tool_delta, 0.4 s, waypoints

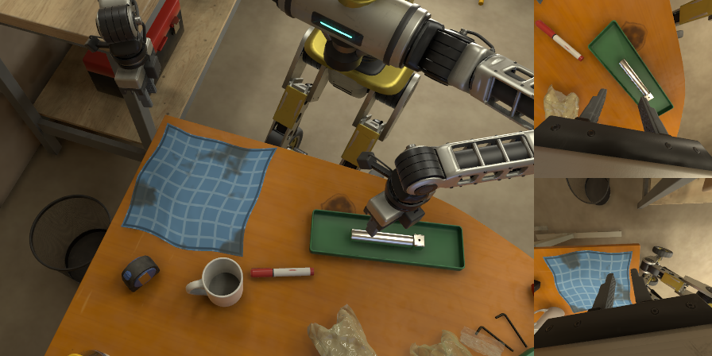R -238 861 637, 8 100 -1, 11 0 99, 28. L 246 848 341, 0 100 0, 85 0 53, 56. Base. Camera 1018, 2 89 45, 100 -2 0

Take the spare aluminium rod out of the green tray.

R531502514501499519500 L497528525499500464500 B500500500
